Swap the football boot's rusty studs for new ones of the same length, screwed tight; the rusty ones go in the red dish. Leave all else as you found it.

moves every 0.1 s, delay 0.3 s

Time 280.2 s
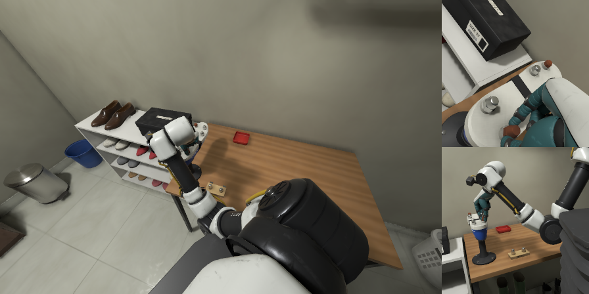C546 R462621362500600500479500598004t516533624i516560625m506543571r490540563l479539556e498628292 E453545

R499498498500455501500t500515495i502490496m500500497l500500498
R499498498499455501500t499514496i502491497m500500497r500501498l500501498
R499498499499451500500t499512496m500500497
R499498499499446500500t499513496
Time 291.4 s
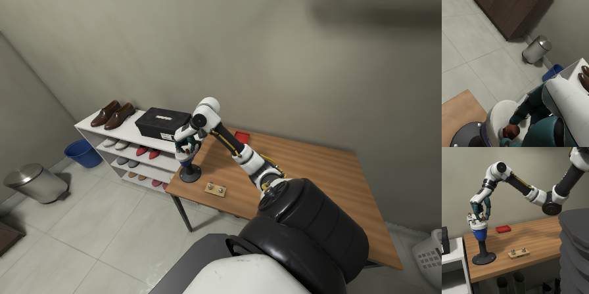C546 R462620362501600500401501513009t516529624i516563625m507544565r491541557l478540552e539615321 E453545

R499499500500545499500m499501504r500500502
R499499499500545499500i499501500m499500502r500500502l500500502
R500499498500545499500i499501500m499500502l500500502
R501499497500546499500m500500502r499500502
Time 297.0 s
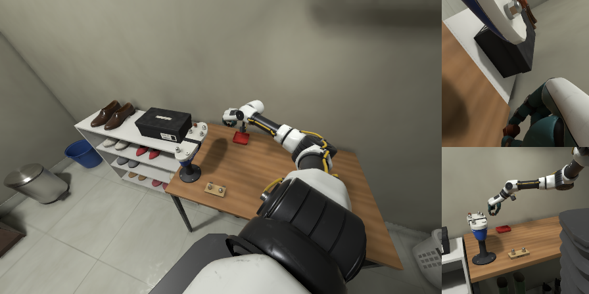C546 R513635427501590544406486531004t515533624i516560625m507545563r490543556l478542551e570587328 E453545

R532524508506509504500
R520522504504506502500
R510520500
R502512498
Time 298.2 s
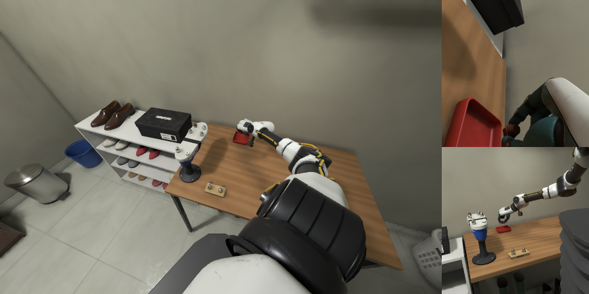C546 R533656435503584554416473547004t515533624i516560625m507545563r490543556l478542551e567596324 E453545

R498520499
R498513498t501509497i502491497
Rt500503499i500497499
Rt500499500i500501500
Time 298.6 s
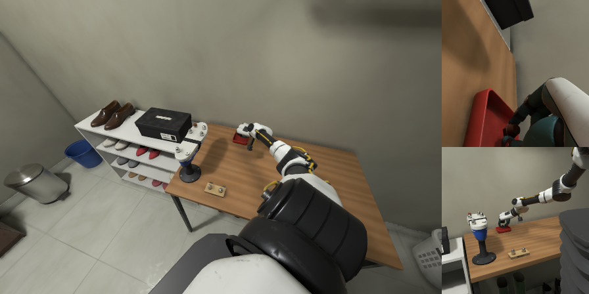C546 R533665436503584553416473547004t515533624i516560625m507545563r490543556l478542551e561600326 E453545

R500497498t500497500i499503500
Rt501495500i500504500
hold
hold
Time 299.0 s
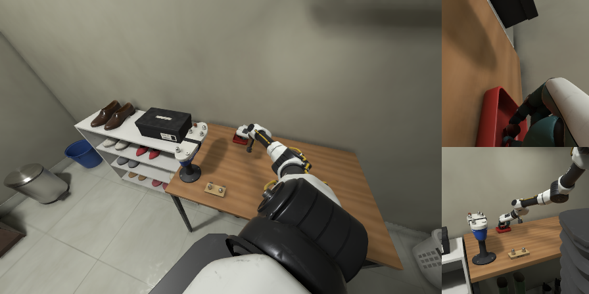C546 R532667437503584554416473547006t515533624i515562625m507545563r490543556l478542551e557601327 E453545

Rt501497501
Rt501497501
Rt501497501
R499493497t501496501
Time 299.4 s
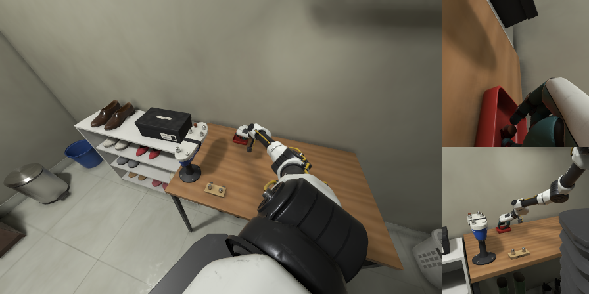C546 R533667437503584554416473547010t515530623i515566625m507545563r490543556l478542551e557601327 E453545

R500483497
R495476494499497499500m500500501r500500501l500500501
R486476484497491497500t499500500m500499505r500500503l501499504
R478482474494485495500i500501500m500498507r500499503l500499503
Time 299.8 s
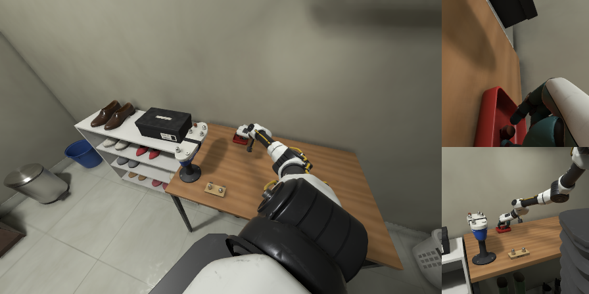C546 R533666436503585553416473547013t515527624i515566625m507545563r490543556l478542551e558601326 E453545

R474489467493483493500m500499507r500498506l501498505
R473494464492482493500r500499504l500500503
R474497461492481493500m500501504r500500504l500500503
R474496459492481494500m500500502r500500502l500500502
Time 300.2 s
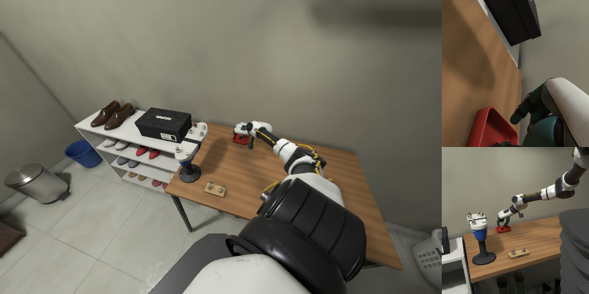C546 R525659428500588548407482533013t515527624i515567625m507543569r490541560l478540555e568595324 E453545

R473495455493481494500m500500502r500500502
R472494453493481495500m500500502r500500502
R471495450492481495500r500500502l501500501
R471495448492481495500r500499501
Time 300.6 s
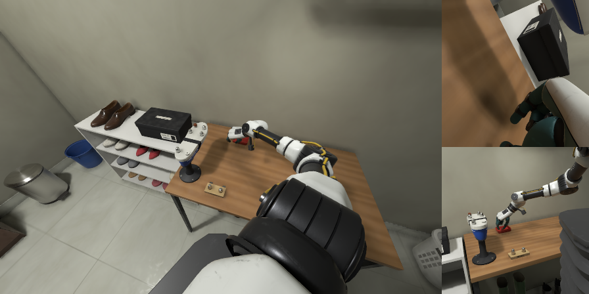C546 R517658414497592540401491513013t515527624i515567625m507543573r490541564l478540558e571592323 E453545

R472494447492481495500r500499501
R474493446492481495500l500499501
R475493446492482495500
R476493445492481494500
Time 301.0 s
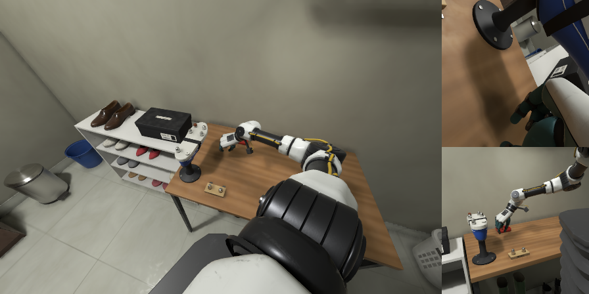C546 R505657394495595530401499488013t515527624i515567625m507543574r490541566l479540559e575588323 E453545

R477493445492481495500
R478493446491481495500
R479494447490482496500
R481495451490483497500
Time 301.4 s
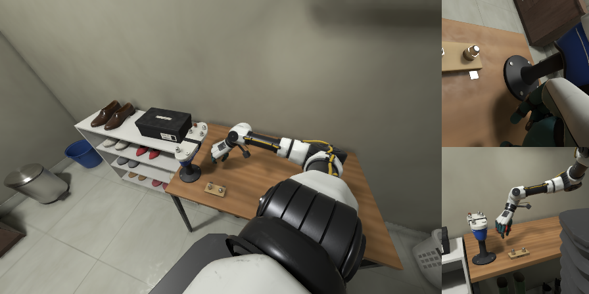C546 R496655372497598519407504463013t515527624i515567625m507543574r490540566l479539560e576588322 E453545

R483497456491483498500
R486502465493486498500
R490508478496491499500
R494510489497496499500
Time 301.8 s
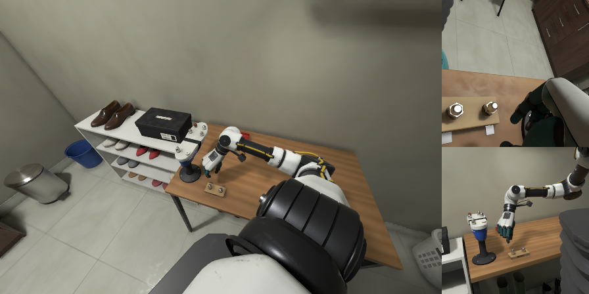C546 R489653352499600506419503441013t515527624i515567625m507543574r490540566l479539560e571599319 E453545

R498507496
hold
hold
hold
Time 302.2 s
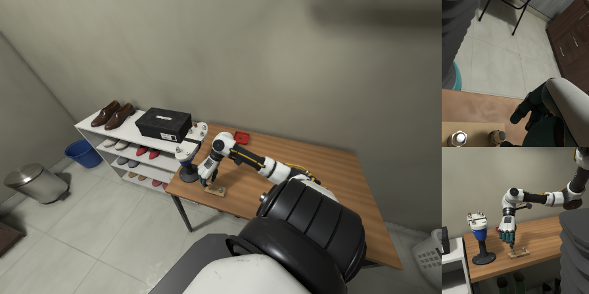C546 R486657344500600500427500432013t515527624i515567625m507543574r490540566l479539560e564610314 E453545

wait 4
R499507500
R499516500500501500500
R499519500
R500515499500501500500
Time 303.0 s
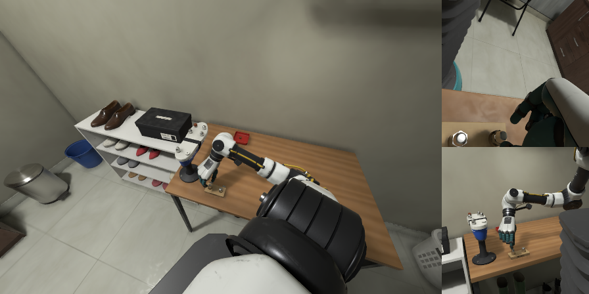C546 R486657344500600500427500432013t515527624i515567625m507543574r490540566l479539560e563611314 E453545

R500508499
hold
hold
Rt500505500i500495500
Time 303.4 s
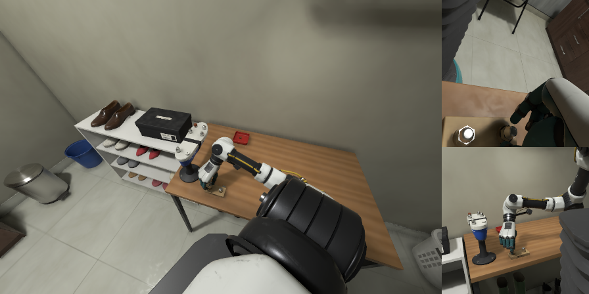C546 R486664344500600499426500433013t515527624i515567625m507543574r490540566l479539560e560615310 E453545

Ri500490500
R499499500t500505500i500493500
Rt500505500i500495500
Rt500503499i500497499
Rt501507498i501493498m500500498r500500498l500501499
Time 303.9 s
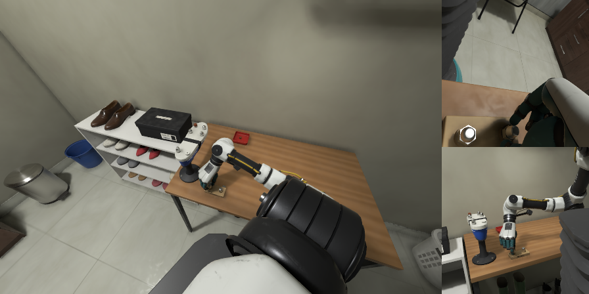C546 R486664344500600499426500433008t515530624i515563626m507543574r490540566l479539560e560616310 E453545

Ri502492497m500500497r500500497l501500497
Rt501509498i502490497
Rt501510497i502489496m500500497r500500497l501500497
Rt501511497i501488497m500500497r500500497
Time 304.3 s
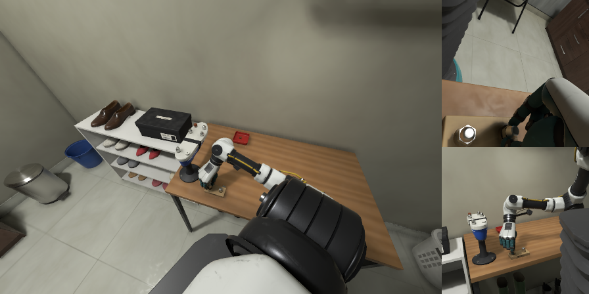C546 R486664344500600499426500433005t515532624i515560626m507543574r490540566l479539559e560616310 E453545

Rt501512496i501488496m500500497l500500498
Rt501511497m500500497r500500497l500500498
R500495499
R500487499i502488496m500500497r500500497l500501498
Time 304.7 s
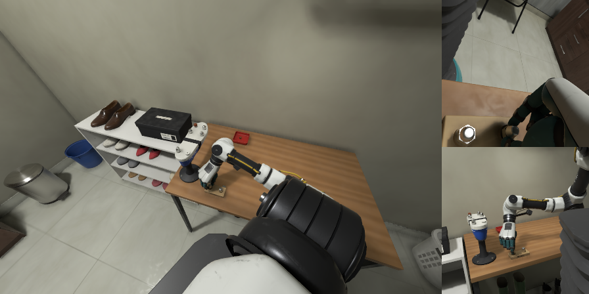C546 R486664344500600499426500433004t515532624i516559626m507544570r490540561l479539556e560616310 E453545

R499476499502500500500
R496465499504500501500m500500497r499501498l500501498
R492455496507500502500
R486448492509499504500
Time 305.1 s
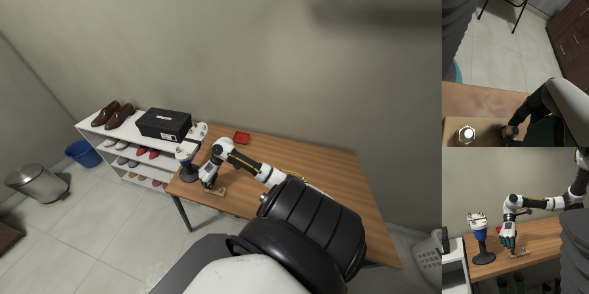C546 R486663344500600500426500433004t515532624i516559625m507544567r491540559l479540554e561614311 E453545

R481446494510499505500m500501498r500501499l500501499
R477446501509500505500
R474449512506503504500
R473451521502505502500r500502499
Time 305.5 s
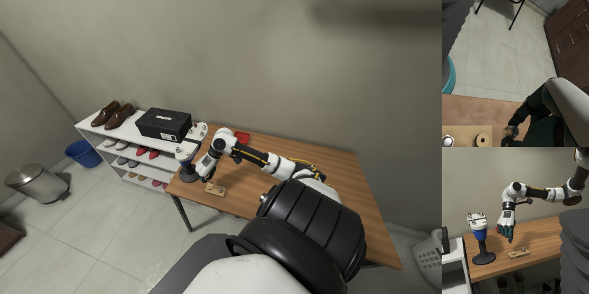C546 R483646343497600508426504433004t515532624i516559625m507544564r490541557l478541552e568604317 E453545

R472455528498507501500
R472459532493508499500
R474468532489509497500
R476479528487508495500
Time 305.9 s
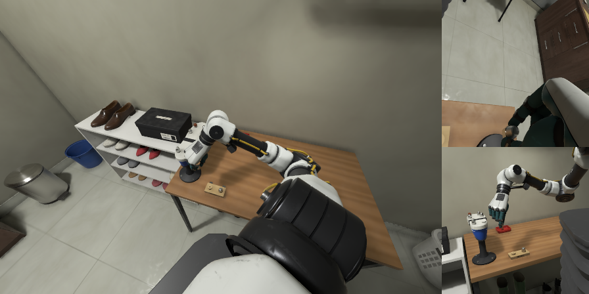C546 R473626347493598517424506436005t515532624i516559625m507545563r490542556l478541551e561602325 E453545

R482493520489506495500
R491506508
R498511501
hold
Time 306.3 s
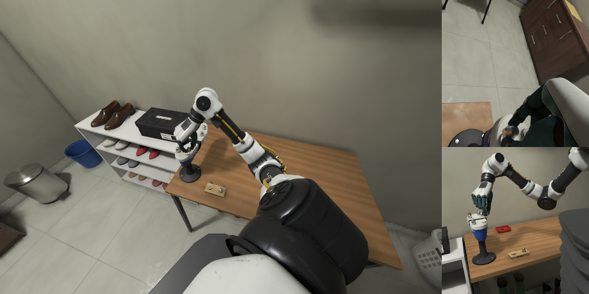C546 R463613360498600502416500445005t515532624i516559625m507545563r490543556l478541551e530607331 E453545

hold
hold
hold
R500502499
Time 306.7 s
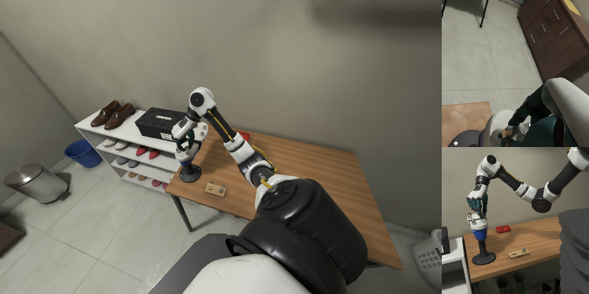C546 R462616362500600500415500447005t515532624i516559625m507545563r490543556l478541551e529608330 E453545

R500505498
R501506498
R500504498
R500503499
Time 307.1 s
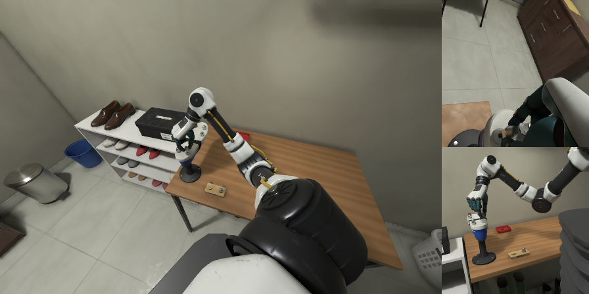C546 R462617362500600500415500447005t515532624i516559625m507545563r490543556l478541551e529608329 E453545

R500502499
R500501499
R500500499
R500500499500502500500
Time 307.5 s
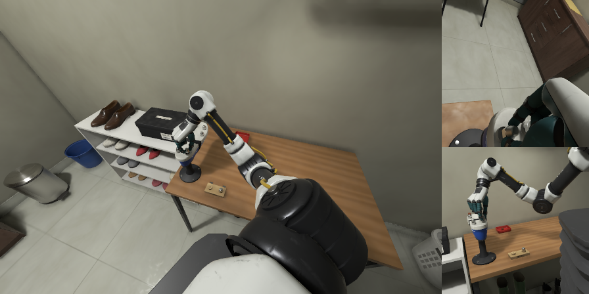C546 R462619362500600500416500446005t515532624i516559625m507545563r490543556l478541551e529609329 E453545

R500499499500507500500
R500499499500525499500
R500500499500544499500
R500499499500555500500
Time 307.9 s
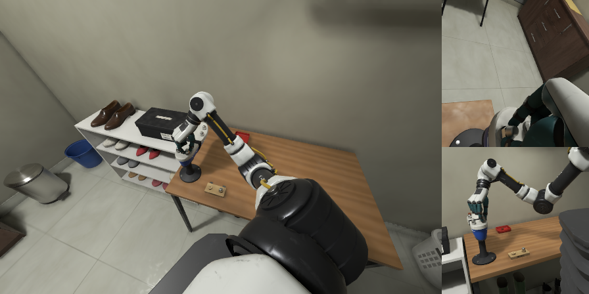C546 R462620362500600500415500447005t515532624i516559625m507545563r490543556l478541551e529610328 E453545

R500499499501556501500
R500499499501554501500
R500499499500550500500
R499499499500546500500
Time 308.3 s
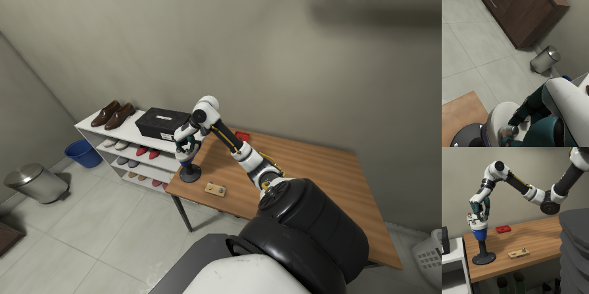C546 R462620362500600499400500504005t515532624i516559625m507545563r490543556l478541551e539615321 E453545

R499499499500545499500
R500499498500545499500
R500499498500546499500
R500499498500547498500
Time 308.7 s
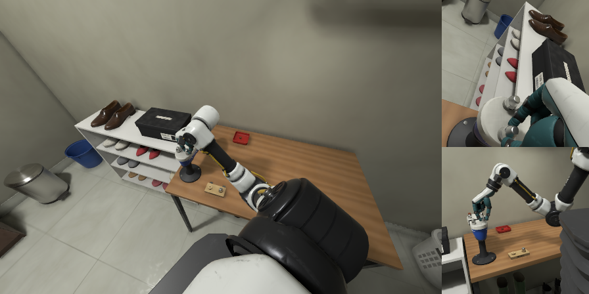C546 R462620362499600500419499559005t515532624i516558625m507545563r490543556l478541551e527625311 E453545

R500499498500550498500
R499499498500553498500
R499498498500546499500t503513496
R499496498500531499500
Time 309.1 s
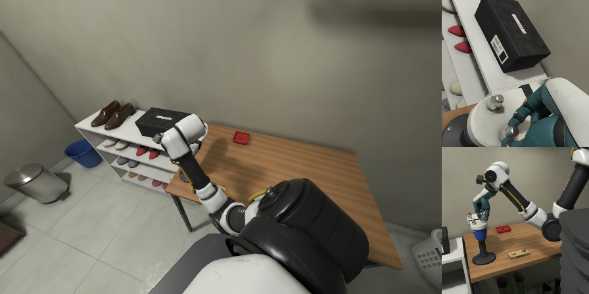C546 R462620362499600500479500598005t514532624i516559625m507545563r490543556l478541551e496628291 E453545

R499495498500515499500
R499495498
hold
hold
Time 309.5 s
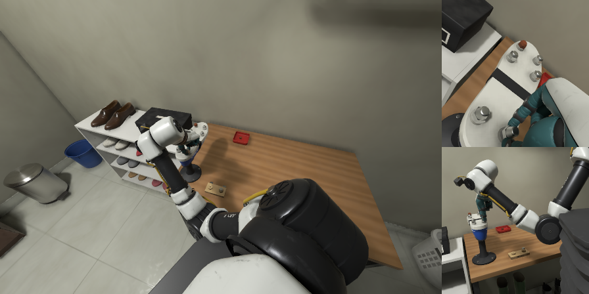C546 R463620362500600500532500595005t514532624i516559625m507545563r490543556l478541551e487624289 E453545

R499498498t502506498i501494498
R499500499500499500500t500499500i500499500
R499500499500496500500t500498500i500502500
R499499499500489500500t500496500i499504500
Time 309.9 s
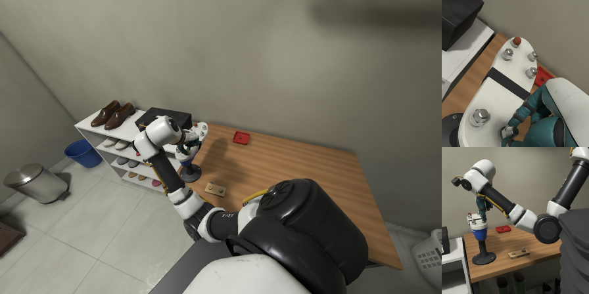C546 R462620362500600500534500594005t514532624i516559626m507545563r490543556l478541551e486624288 E453545

R499499498500471500500t501494500i500507499m500500502r500499502l500499501
R500500498500454500500t501496500m500497504r500497503l501497503
R501499499500448500500t501499500i500504500m499499507r500498506l501498505
R501498499500450500500m499500506r500499504
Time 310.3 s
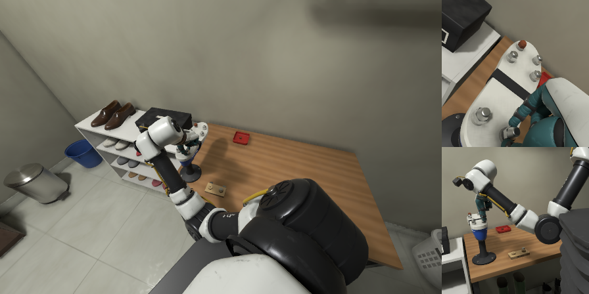C546 R462620362500600500516500599011t514528624i515563626m507545563r490543556l478541551e489625289 E453545

R500498499500454501500m500500506l500500503
R500498498500456501500i500499500m500500505r500501504
R500498498500456500500l500500502
R500498497500456500500
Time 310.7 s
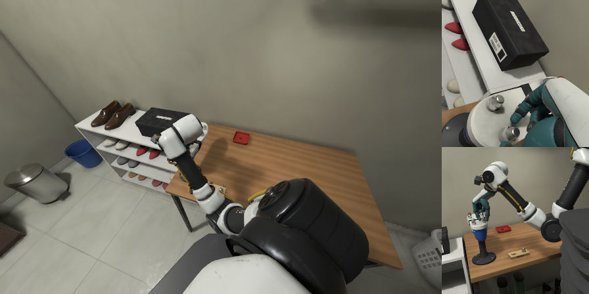C546 R462620362501600500457500590014t515527624i515568626m506543570r490540561l479539556e502628295 E453545

R499499497499455501500r500500502l500500502
R499499497499453501500r500499501
R500499499499449500500
R499498499499445500500t500504500i500495500
